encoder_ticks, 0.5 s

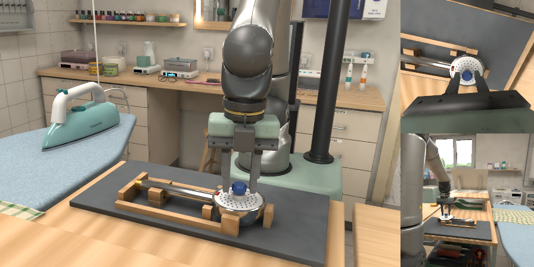R joints 2 9 6 114 -1 57 168, 460 23 957, 0 0 -100, -27 96 0, 34. Torso joints 429. Camera 1005 137 1240, -89 -31 -33, -33 94 2
2074,2155,2114,3346,2037,2692,3963,34,429

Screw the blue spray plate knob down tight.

2122,2157,2168,3346,2024,2693,3356,34,429
